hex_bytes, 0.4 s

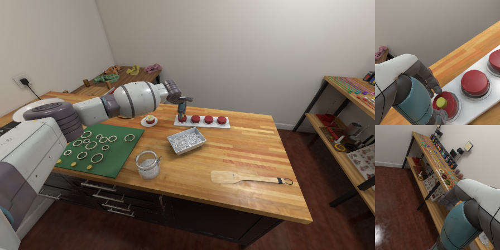R 644 217 146, 0 100 0, 85 0 53, 119, tips 21 -14 152, 30 130 154, 6 130 155. L -38 562 746, 0 100 0, -19 0 -98, 36, tips 22 -30 153, 30 -86 154, 6 -88 155. Base. Head 12 41. Camera 1524, 0 66 75, 100 0 0

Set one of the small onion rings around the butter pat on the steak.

8008008008008008000008008008008008008008008008005959BF67E7F97FD7A3B408008008008007F0800800800800800800800800800
